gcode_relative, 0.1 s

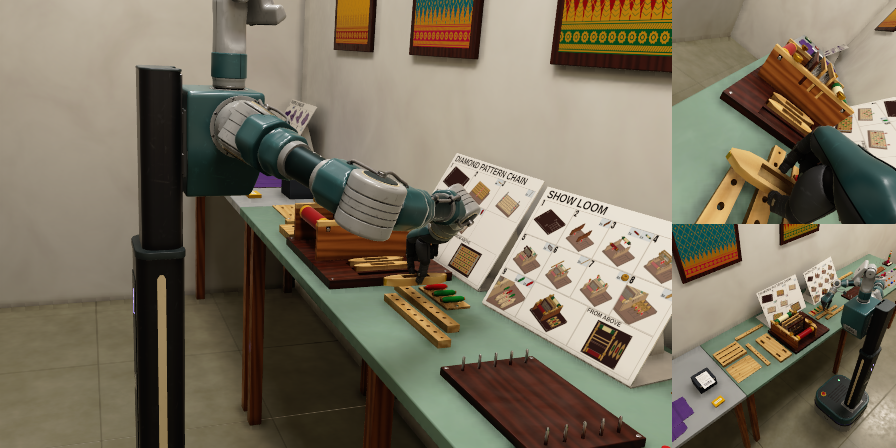R 437 -176 870, 0 12 -99, 2 99 12, 13, tips 15 26 124, 15 64 125, 7 45 63, -10 42 56, -22 42 51. Base. Camera -245 -1470 1348, 34 91 -25, 94 -34 5

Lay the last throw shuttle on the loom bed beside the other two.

G91 G1 X0.9 Y23.3 Z0.2 A0.0 B0.0 C0.0 S0.0
